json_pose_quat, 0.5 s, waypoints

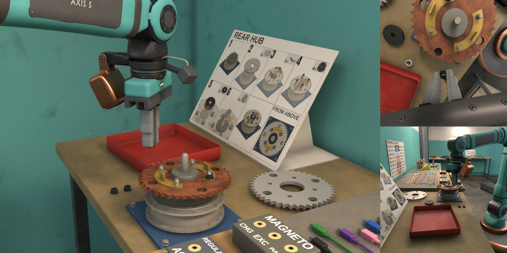R 503 259 132, 0 0 -100, -73 -68 0, 12. Base. Camera 180 -513 438, 44 84 -32, 89 -46 0
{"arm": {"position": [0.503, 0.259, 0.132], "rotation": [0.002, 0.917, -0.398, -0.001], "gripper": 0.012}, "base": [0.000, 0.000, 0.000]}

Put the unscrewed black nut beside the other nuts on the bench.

{"arm": {"position": [0.505, 0.317, 0.116], "rotation": [0.003, 0.555, -0.832, 0.001], "gripper": 0.000}}
